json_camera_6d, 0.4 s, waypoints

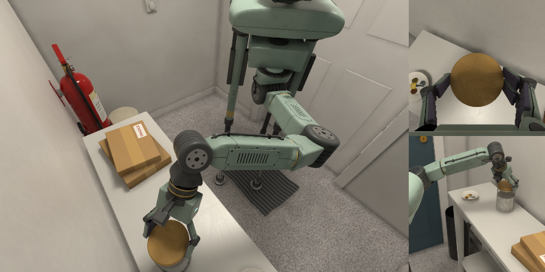R -85 253 479, -25 91 33, -88 -35 31, 98. Camera 682, 1 -67 -74
{"arm": {"position": [-0.085, 0.253, 0.479], "rotation": [-0.395, 0.218, -0.892, -0.884, -0.352, 0.306], "gripper": 0.098}}

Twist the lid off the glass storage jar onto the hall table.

{"arm": {"position": [-0.085, 0.244, 0.469], "rotation": [-0.452, 0.194, -0.871, -0.847, -0.400, 0.351], "gripper": 0.089}}
